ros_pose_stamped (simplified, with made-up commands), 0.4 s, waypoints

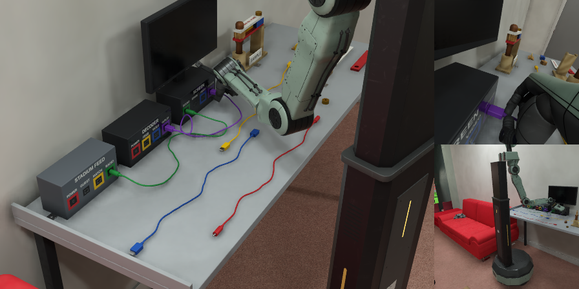R 675 -242 33, 41 1 -91, 25 -96 10, 0, tips 20 46 126, 25 64 129, 8 53 77, -13 51 69. Base. Camera -642 1056 1073, 60 -58 -56, -70 -72 0
pose: {position: {x: 0.6753, y: -0.2422, z: 0.0328}, orientation: {x: 0.969, y: 0.135, z: 0.208, w: 0.023}}
gripper: {position: 0.0000}
thumb: {thumb_x: 0.0201, thumb_y: 0.0462, thumb_z: 0.1264}
index: {index_x: 0.0253, index_y: 0.0638, index_z: 0.1292}
middle: {middle_x: 0.0084, middle_y: 0.0534, middle_z: 0.0772}
ring: {ring_x: -0.0133, ring_y: 0.0509, ring_z: 0.0693}
base: {forward: 0.0000, left: 0.0000, turn_left: 0.000}

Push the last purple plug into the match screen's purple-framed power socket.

pose: {position: {x: 0.6763, y: -0.2384, z: 0.0353}, orientation: {x: 0.968, y: 0.139, z: 0.206, w: 0.024}}
gripper: {position: 0.0167}
thumb: {thumb_x: 0.0222, thumb_y: 0.0324, thumb_z: 0.1284}
index: {index_x: 0.0217, index_y: 0.0836, index_z: 0.1308}
middle: {middle_x: 0.0074, middle_y: 0.0528, middle_z: 0.0896}
ring: {ring_x: -0.0133, ring_y: 0.0483, ring_z: 0.0802}
base: {forward: 0.0004, left: 0.0000, turn_left: 0.002}
